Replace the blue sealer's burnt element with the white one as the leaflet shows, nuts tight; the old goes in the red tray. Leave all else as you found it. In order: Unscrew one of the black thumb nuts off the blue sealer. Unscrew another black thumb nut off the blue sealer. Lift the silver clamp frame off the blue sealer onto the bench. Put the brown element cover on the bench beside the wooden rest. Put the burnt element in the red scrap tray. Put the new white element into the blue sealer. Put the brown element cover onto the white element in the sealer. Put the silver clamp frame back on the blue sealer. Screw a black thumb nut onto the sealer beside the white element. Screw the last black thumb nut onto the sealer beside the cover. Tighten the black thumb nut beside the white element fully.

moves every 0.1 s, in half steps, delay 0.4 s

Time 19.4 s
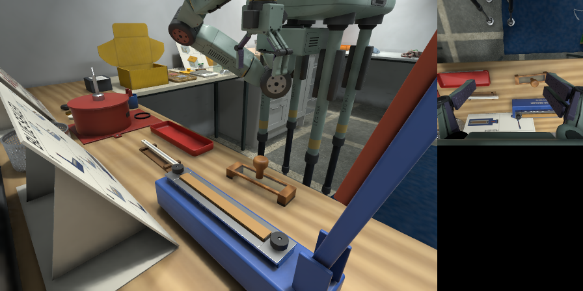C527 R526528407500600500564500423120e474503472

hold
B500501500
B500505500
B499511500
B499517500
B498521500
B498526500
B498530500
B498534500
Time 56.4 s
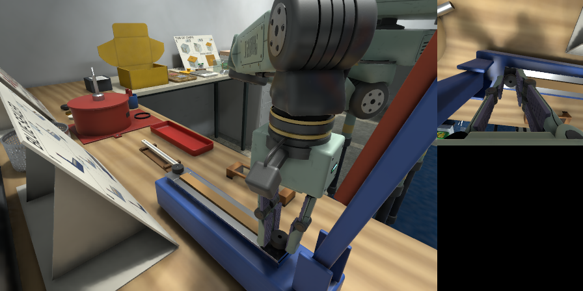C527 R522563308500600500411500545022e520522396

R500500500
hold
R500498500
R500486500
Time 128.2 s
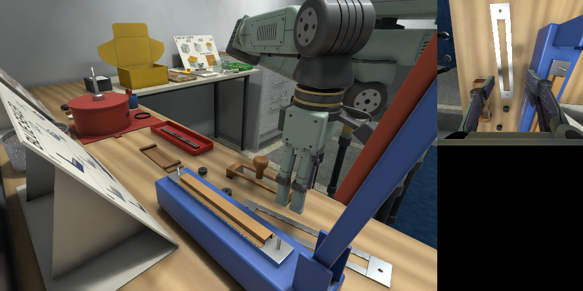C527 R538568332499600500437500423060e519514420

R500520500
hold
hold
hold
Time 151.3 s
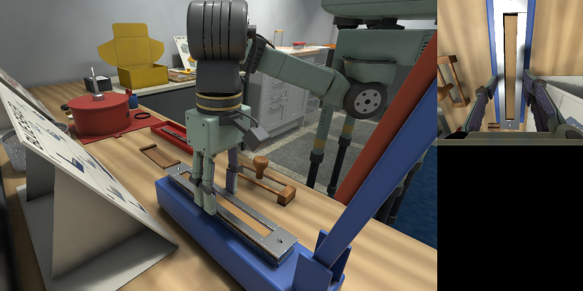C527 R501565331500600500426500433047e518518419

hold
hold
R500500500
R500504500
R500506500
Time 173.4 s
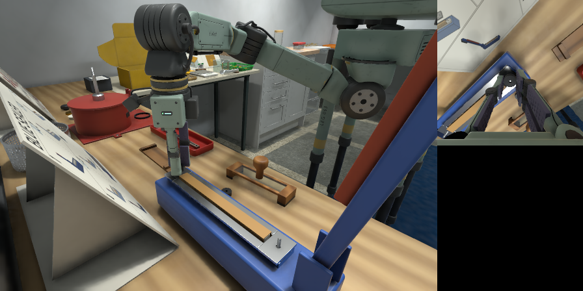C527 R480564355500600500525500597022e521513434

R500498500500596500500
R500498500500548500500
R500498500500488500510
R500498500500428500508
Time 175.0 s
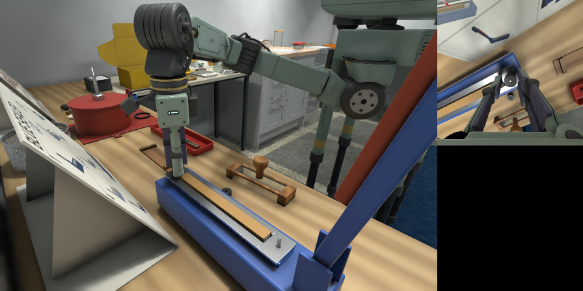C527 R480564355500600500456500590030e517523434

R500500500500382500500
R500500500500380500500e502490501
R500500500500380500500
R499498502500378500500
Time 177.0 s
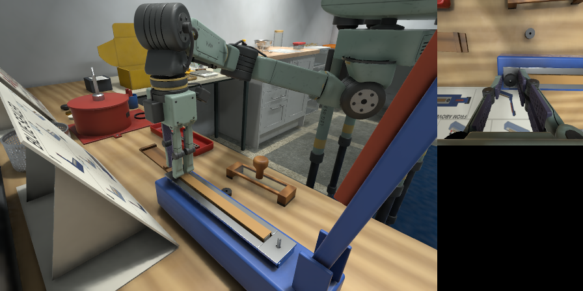C527 R480564355500600500568500427030e516527434

R502498500500622500500
R502498500500622500500e504486499
R502498500500620500500
R501498498500618500500
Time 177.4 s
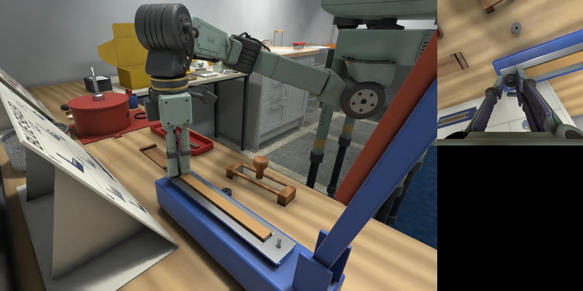C527 R480564355500600500517500401022e518520435

R501498498500618500500
R501498498500620500500
R501498498500620500500
R500498498500620500500e506488499
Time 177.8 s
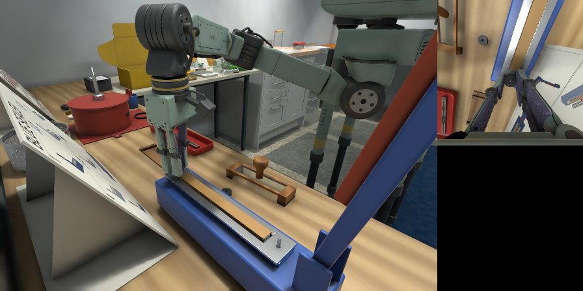C527 R480564355500600500434500425022e519517435

R500498498500622500500e500502500
R500498498500618500500e498506500
R500498498500618500500
R500498498500620502500e498506500
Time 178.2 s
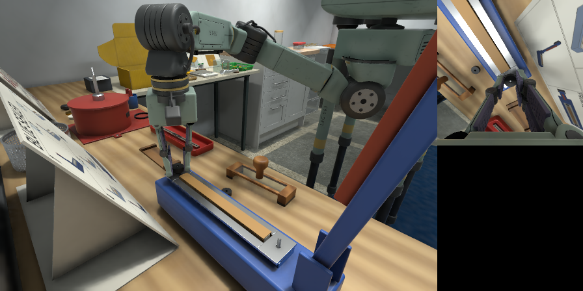C527 R480564355500600500400500505022e521513434

R500498498500622502500
R500498500500622500500e500502500
R500498500500618500500e498504500
R500498500500620502500
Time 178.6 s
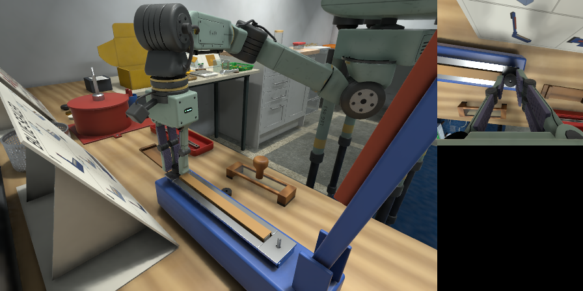C527 R480564355500600500439500580022e521514434

R500498500500622502500e500498500
R500498500500620500500e498506500
R500498500500622500500
R500498500500620500500e500500500
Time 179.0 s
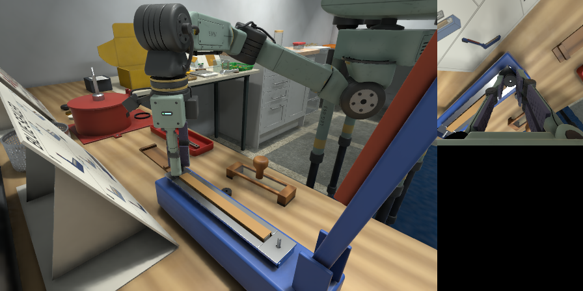C527 R480564354500600500524500597022e521513434

R500498502500614500512
R500498500500570500500
hold
R500502500
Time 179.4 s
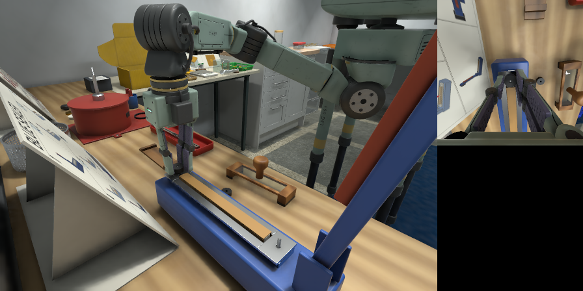C527 R480564354500600500591500542022e521513434

hold
hold
hold
R502482500500496500500
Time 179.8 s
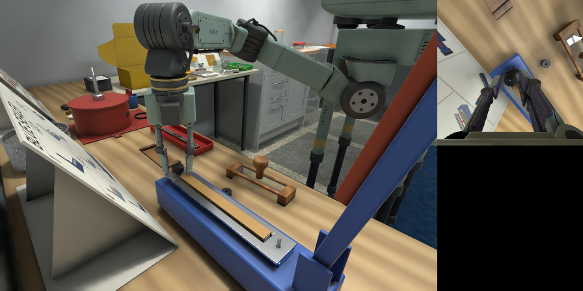C527 R480564355500600501599500512034e521512434

R504464501500486500503e504494499
R522458505500462500500e507492511
R540468512500436500500e506496523
R555484515500416500500e503506534
R558502516500408500500
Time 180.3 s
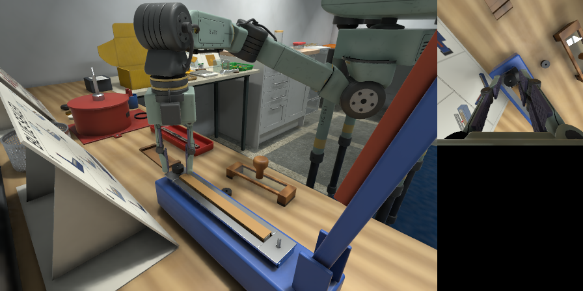C527 R480562355500600500599500515034e521511434

R556514517501404498500
R553520515501402498500
R549528512500400498500
R542536512500402498500
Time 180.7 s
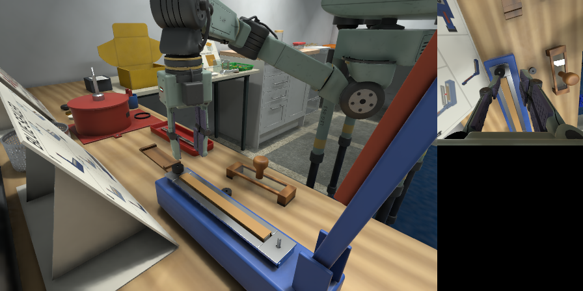C527 R489556357499600500580501560037e522512440

R535546509502402500500
R527554508502402500500
R520564505500406498500e493538514
R513566503500416498500e497526513
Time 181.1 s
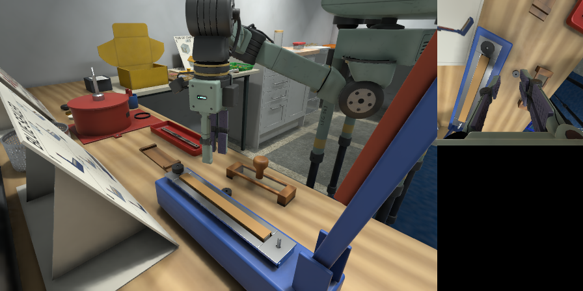C527 R500561360500600500520500598037e521519446

R507552502500440500500
R502536501500466500500
R500518500500484500500
R500506500
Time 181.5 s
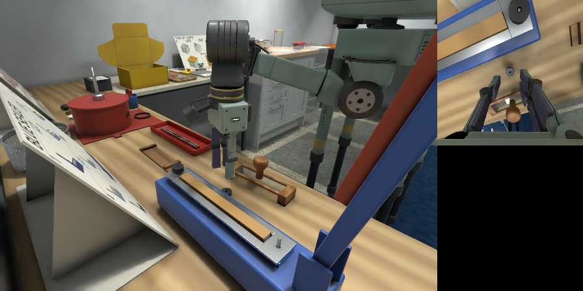C527 R505573361500600500452500588037e520527449

hold
hold
hold
R498510500
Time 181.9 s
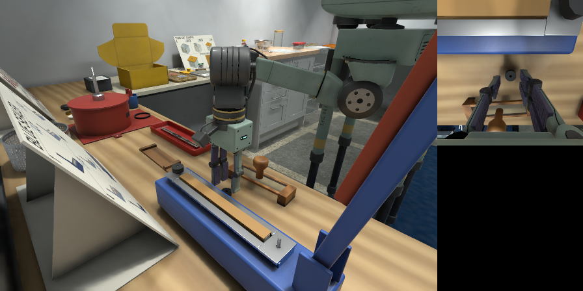C527 R506580361500600500432500574037e519530450

R498522500
R498526500
R500524500
R500514500
hold
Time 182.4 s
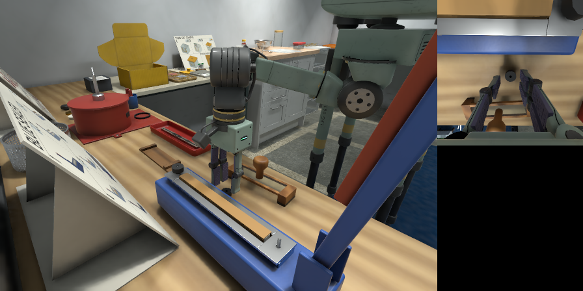C527 R506581361500600500433500574037e519531450

hold
R500500500500500500481
hold
hold
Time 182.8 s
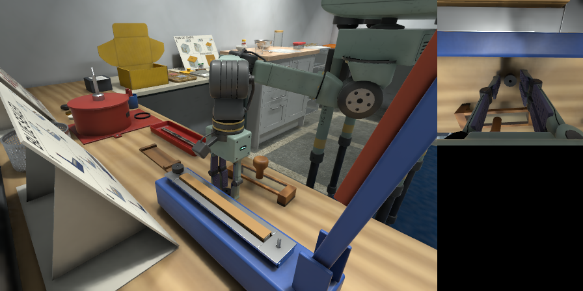C527 R506585361500600500433500574037e519533450

hold
hold
hold
hold
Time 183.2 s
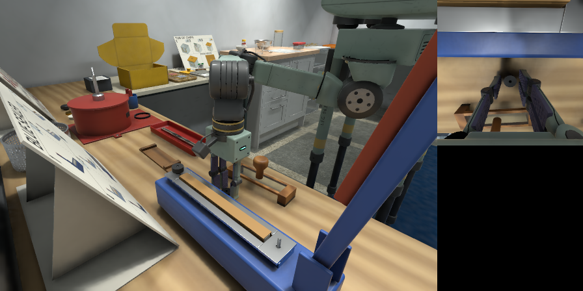C527 R505585361500600500433500574027e519533450

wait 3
R500476500500498500500
R501450496500492500500
R506418482500480500500
R511398464500468500500
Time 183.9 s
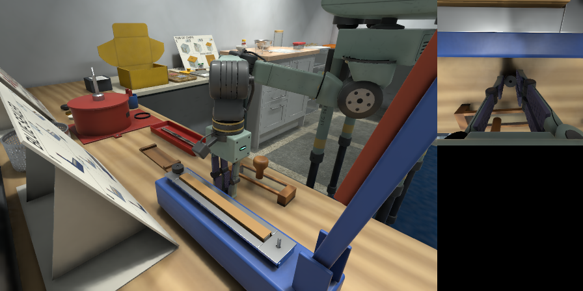C527 R506585361500600500433500574022e519533450

R519398437500456500500
R527416413502448500500
R536442392502444500500
R539462378500442500500
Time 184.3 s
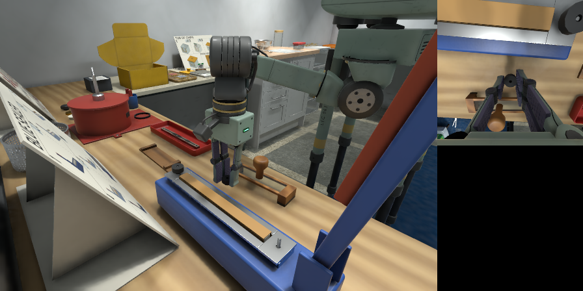C527 R507569357500600500423500564022e519525446

R541478372498444500500
R541490372498448500500
R536506390499460502500
R529518410498470500500
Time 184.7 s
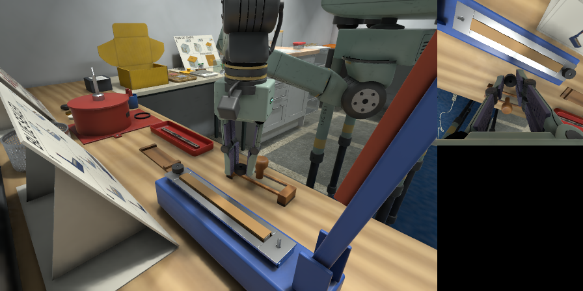C527 R513555336500600501404500529022e518519422

R518528442498480500500
R509532469498490500500
R502522491
hold
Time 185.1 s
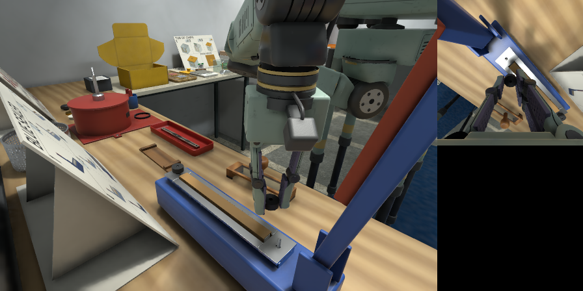C527 R521555312500600501400500498022e521519399

hold
hold
R500504500
R500508500
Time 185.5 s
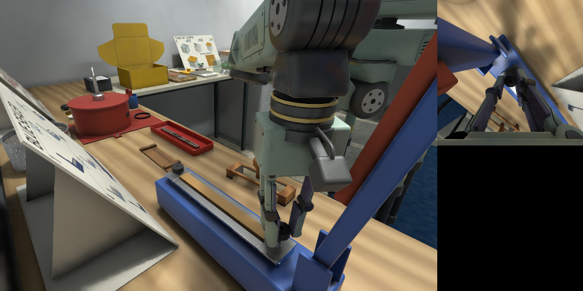C527 R522560308500600500400500493022e521521396

R500510500
R500510500
R500510500
R500510500
R498510500
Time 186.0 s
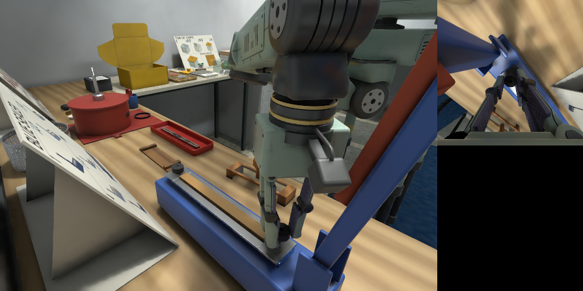C527 R522561308500600500400500493022e520522396

R498510500
hold
R500502500
hold
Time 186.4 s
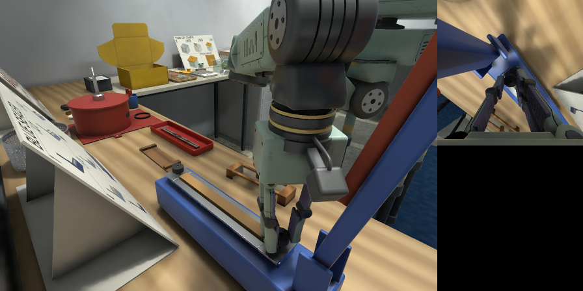C527 R522563308500600500400500493022e520523396

hold
R500502500500548500500
R500502498500598500500e502494501
R498502499500618500500
R498502499500620500500
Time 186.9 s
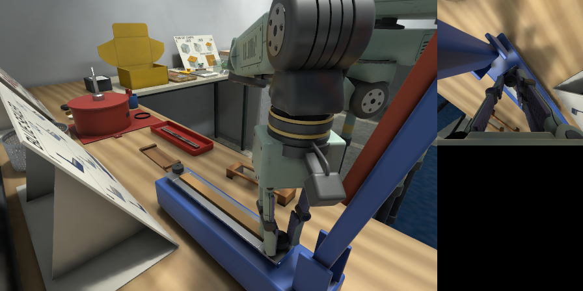C527 R522564308500600500400500493022e520523396

R498502499500622500500
R498502499500618500500
R498502499500622502500
R498502500500622502500
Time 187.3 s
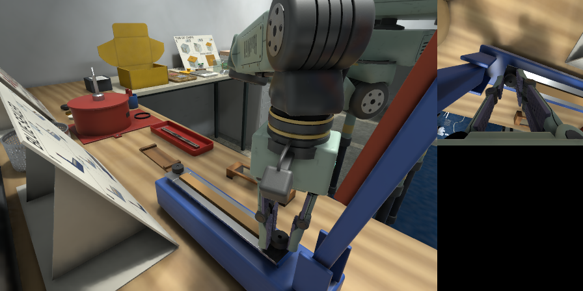C527 R522564308500600500426500567022e521520397

R498502500500620500500
R498502500500622500500
R498502500500622500500e500500500
R498502500500614500500
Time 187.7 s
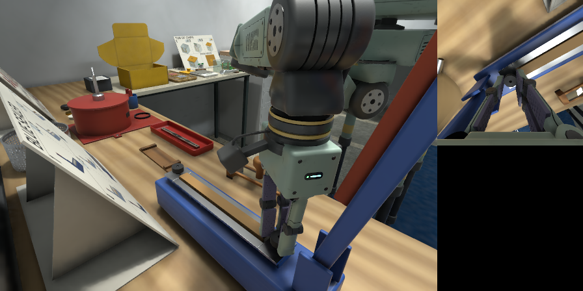C527 R522564308500600500504500600022e522515398

R498502500500570500500
R498502500500518500510e498502499
R498502500500456500508
R500502500500408500500
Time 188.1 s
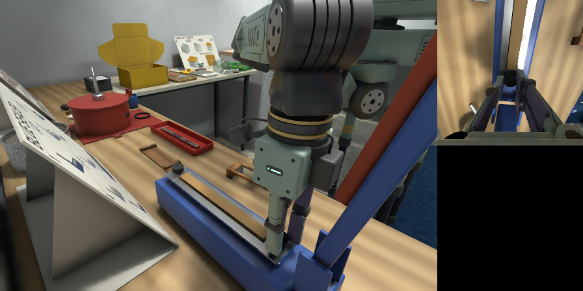C527 R521564308500600500579500561022e523513398

R502500500500384502500
R502500500500378502500
R502500500500378500500
R500500500500380500500
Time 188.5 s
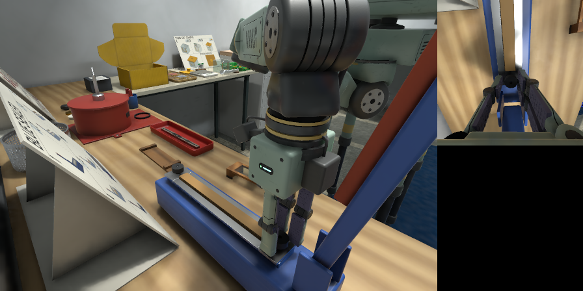C527 R521564308500600500564500577030e522515398

R500500500500380500500
R502500500500380500500
R502500500500378500500e494526493
R500500502500378500500
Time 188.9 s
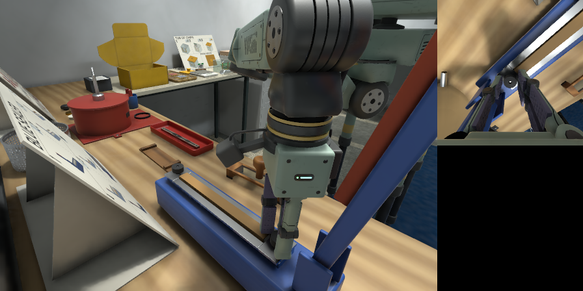C527 R521564308500600500479500598030e521520397

R500500500500378500500e500500500
R500498500500386500488
R500498500500430500500e502492501
R500500500500484500500
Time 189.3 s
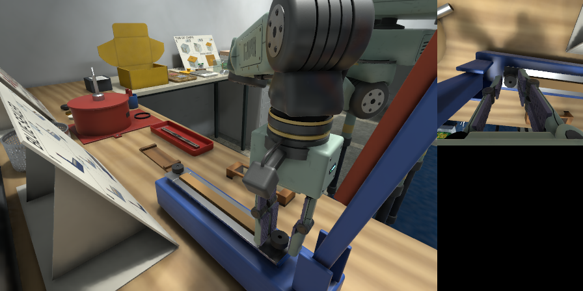C527 R522564308500600500411500546030e520524396

R498500500500548500500
R500500500500594500500
R500500500500618500500
R500500500500620500500
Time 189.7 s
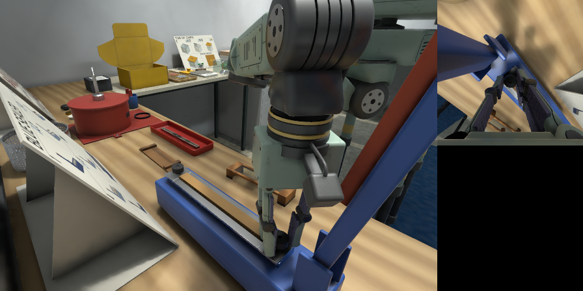C527 R522564308500600500400500496023e520523396

R500500500500620500500
R500500500500622500500
R500500500500618500500
R500500500500620500500
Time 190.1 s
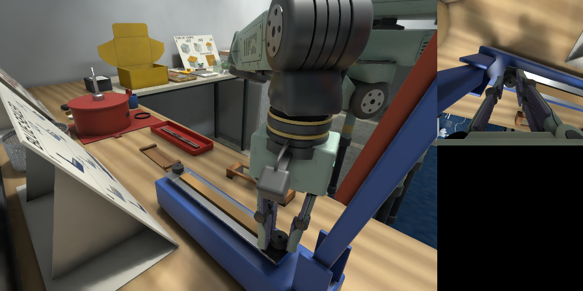C527 R521564308500600500426500567022e521519397

R500500500500618500500e504490499
R500500500500620500500e498506499
R500500500500620500500
R500500500500610500500
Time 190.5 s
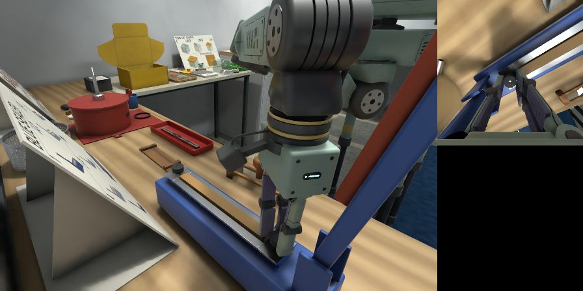C527 R521564308500600500505500600022e523513398

R500500498500572500500
R500500498500520500510
R500500498500456500508
R500500500500406500500
